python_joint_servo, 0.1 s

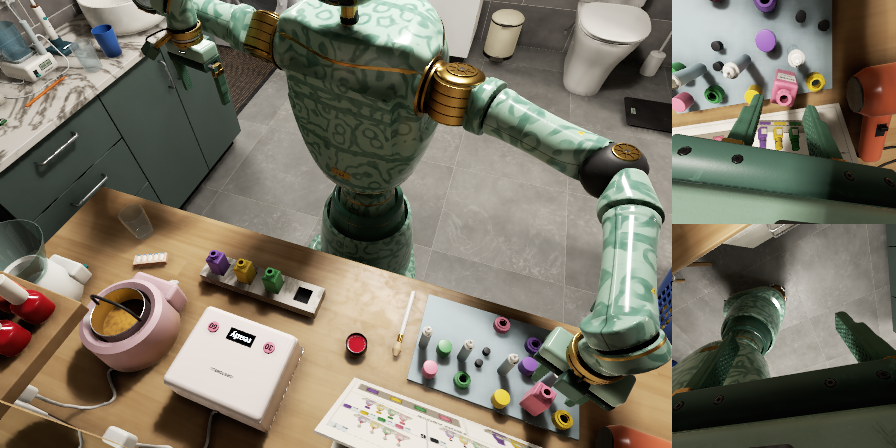R joints 147 74 -97 141 -99 129 -156, 289 -281 284, 0 0 -100, 0 -100 0, 110. L joints 109 80 -99 73 126 -108 16, 458 607 124, 0 0 -100, 19 98 0, 46. Torso joints 253. Base. Camera 792 431 805, -50 -36 -79, -54 84 -4
right.servo_j([2.572, 1.291, -1.700, 2.454, -1.736, 2.257, -2.729])
right.gripper.move(0.110)
left.servo_j([1.902, 1.388, -1.734, 1.269, 2.202, -1.881, 0.285])
left.gripper.move(0.046)
torso.move(0.253)
base.move(0.000, 0.000, 0.000)

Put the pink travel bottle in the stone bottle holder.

left.servo_j([1.896, 1.387, -1.735, 1.269, 2.196, -1.869, 0.281])
